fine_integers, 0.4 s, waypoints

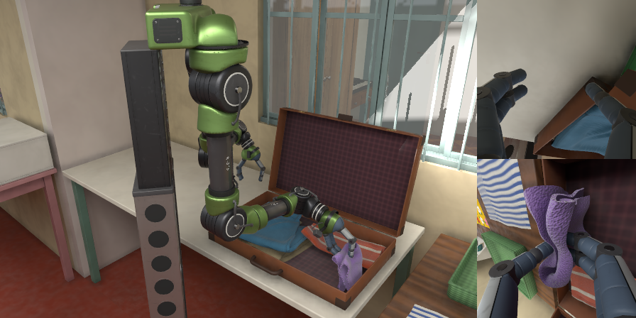R 478 -181 899, 39 -47 -79, -51 60 -61, 5, tips 0 -11 142, 12 10 144, -12 12 145. L 281 487 879, -5 -18 -98, 89 -45 4, 77, tips 0 48 145, 12 -47 147, -12 -46 147. Base. Camera -19 -1190 1699, 13 91 -39, 99 -15 -2
47824,-18092,89875,-9623,26091,-8916,487,0,-1091,14246,1152,1033,14425,-1152,1179,14453,28097,48690,87910,25643,15630,-2147,7723,0,4784,14544,1152,-4670,14692,-1151,-4629,14682,0,0,0

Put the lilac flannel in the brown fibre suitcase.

45487,-15381,87383,-9545,25797,-9433,0,0,1351,12814,1152,-878,13528,-1152,-900,13479,28091,48690,87916,25641,15628,-2146,7736,0,4742,14543,1152,-4635,14687,-1151,-4627,14680,-6,8,0
